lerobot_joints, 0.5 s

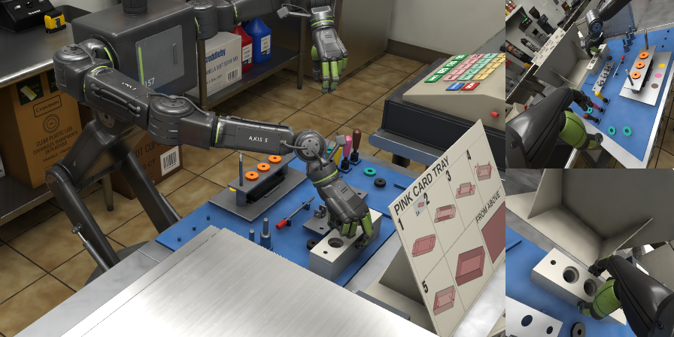R joints 86 6 -96 39 67 -54 45, 717 -72 61, 0 0 -100, 100 -2 0, 50, tips 15 14 124, 23 79 125, 7 79 125, -10 40 63, -21 39 57. L joints 92 74 -72 118 94 -70 11, 433 259 220, 0 -1 -100, -82 58 0, 55, tips 15 -12 125, 24 -82 125, 6 -82 125, -10 -40 66, -21 -39 60. Torso joints 380. Base. Camera 1179 -1021 908, -51 67 -55, 79 61 0
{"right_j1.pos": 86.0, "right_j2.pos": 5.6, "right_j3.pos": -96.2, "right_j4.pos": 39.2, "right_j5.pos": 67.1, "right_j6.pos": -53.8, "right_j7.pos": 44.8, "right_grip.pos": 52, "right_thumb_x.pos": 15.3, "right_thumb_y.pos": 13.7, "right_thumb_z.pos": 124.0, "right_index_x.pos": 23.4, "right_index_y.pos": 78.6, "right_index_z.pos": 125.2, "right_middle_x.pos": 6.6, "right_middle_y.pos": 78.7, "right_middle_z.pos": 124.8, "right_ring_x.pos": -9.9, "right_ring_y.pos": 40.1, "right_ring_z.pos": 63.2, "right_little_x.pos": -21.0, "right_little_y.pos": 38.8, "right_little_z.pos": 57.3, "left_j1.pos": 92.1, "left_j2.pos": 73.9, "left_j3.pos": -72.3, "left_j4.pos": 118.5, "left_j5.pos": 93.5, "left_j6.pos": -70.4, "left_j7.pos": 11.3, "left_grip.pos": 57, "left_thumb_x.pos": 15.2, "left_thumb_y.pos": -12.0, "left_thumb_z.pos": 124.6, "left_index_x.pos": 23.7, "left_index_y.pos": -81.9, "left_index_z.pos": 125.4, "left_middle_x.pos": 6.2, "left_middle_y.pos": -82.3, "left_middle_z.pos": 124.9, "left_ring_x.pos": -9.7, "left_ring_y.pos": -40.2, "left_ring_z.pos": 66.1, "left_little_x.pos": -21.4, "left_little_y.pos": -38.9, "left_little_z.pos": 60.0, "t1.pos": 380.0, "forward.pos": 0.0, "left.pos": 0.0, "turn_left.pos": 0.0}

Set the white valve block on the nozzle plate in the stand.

{"right_j1.pos": 88.8, "right_j2.pos": 8.1, "right_j3.pos": -96.8, "right_j4.pos": 45.4, "right_j5.pos": 67.2, "right_j6.pos": -56.5, "right_j7.pos": 47.8, "right_grip.pos": 36, "right_thumb_x.pos": 18.3, "right_thumb_y.pos": 51.5, "right_thumb_z.pos": 114.0, "right_index_x.pos": 21.5, "right_index_y.pos": 58.7, "right_index_z.pos": 121.2, "right_middle_x.pos": 5.5, "right_middle_y.pos": 58.7, "right_middle_z.pos": 119.8, "right_ring_x.pos": -9.8, "right_ring_y.pos": 40.6, "right_ring_z.pos": 58.0, "right_little_x.pos": -20.8, "right_little_y.pos": 39.6, "right_little_z.pos": 53.1, "left_j1.pos": 92.3, "left_j2.pos": 74.1, "left_j3.pos": -72.2, "left_j4.pos": 118.7, "left_j5.pos": 93.6, "left_j6.pos": -70.5, "left_j7.pos": 11.4, "left_grip.pos": 58, "left_thumb_x.pos": 15.0, "left_thumb_y.pos": -12.5, "left_thumb_z.pos": 124.5, "left_index_x.pos": 23.7, "left_index_y.pos": -81.3, "left_index_z.pos": 125.4, "left_middle_x.pos": 6.5, "left_middle_y.pos": -82.0, "left_middle_z.pos": 125.1, "left_ring_x.pos": -9.5, "left_ring_y.pos": -40.2, "left_ring_z.pos": 66.2, "left_little_x.pos": -20.8, "left_little_y.pos": -38.8, "left_little_z.pos": 59.3, "t1.pos": 379.3, "forward.pos": 0.0, "left.pos": 0.0, "turn_left.pos": 0.0}
